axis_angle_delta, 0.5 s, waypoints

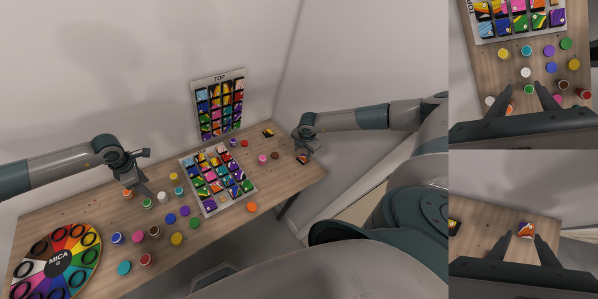R 485 -619 889, 6 -33 -94, -98 -18 0, 62. L 557 127 944, 1 -10 -99, -100 -10 0, 62. Base. Camera 126 -32 1585, 59 -25 -77, -39 -92 0

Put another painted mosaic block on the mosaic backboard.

right position: -0.3 -2.1 -2.1; rotation: -0.98 -0.16 0.10 1.5
left position: 0.0 0.1 0.0; rotation: -0.85 0.52 0.13 0.1
base: 0.0 0.0 0.0
